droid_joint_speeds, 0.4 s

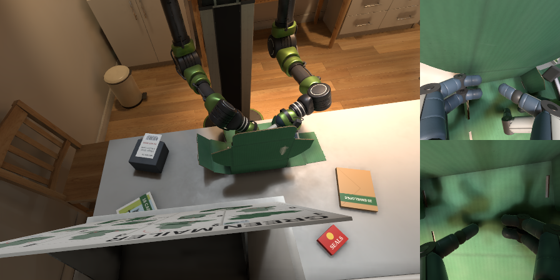R joints -23 6 93 41 -74 103, 509 39 7, 20 12 -97, 6 -99 -11, 35, tips 0 -26 130, 12 25 130, -12 25 130. L joints 10 -4 102 72 -82 51, 563 126 90, 69 -41 -60, -28 -91 29, 25, tips 0 22 129, 12 -21 131, -12 -19 129. Torso joints 666. Base. Camera 965 -42 806, -55 -9 -83, 3 99 -12

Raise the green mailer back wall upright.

[0.00, -0.01, 0.03, -0.01, -0.01, 0.01, 0.66, 0.000, 0.000, 0.000, 0.000, 0.000, 0.000, 0.000, -0.015, -0.009, 0.00, 0.00, -0.01, 0.00, 0.00, 0.00, 0.79, 0.000, 0.000, 0.000, 0.000, 0.000, 0.000, 0.000, -0.007, 0.004, 0.000, 0.000, 0.000, 0.000]
